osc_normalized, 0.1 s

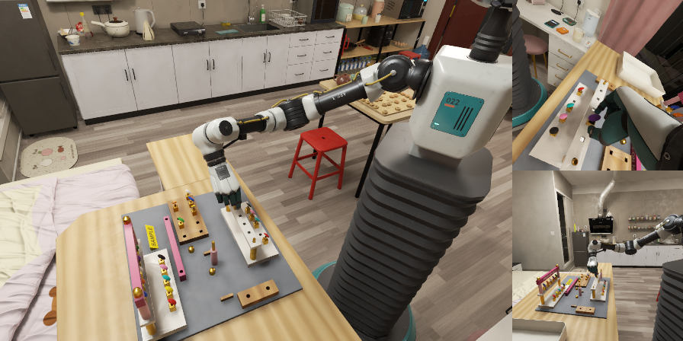R 412 -466 139, -13 10 -99, 52 86 2, 14, tips 15 26 124, 15 68 126, 7 43 72, -10 40 64, -22 40 58. Base. Camera 949 -52 801, -66 -42 -62, -57 82 5

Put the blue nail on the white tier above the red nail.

[0.002, -0.009, 0.069, 0.000, 0.000, -0.007, 0.65, -0.004, -0.006, 0.000, 0.001, 0.008, 0.000, 0.000, 0.002, 0.006, 0.000, 0.000, 0.000, -0.002, 0.000, 0.008, 0.000, 0.000, 0.000]
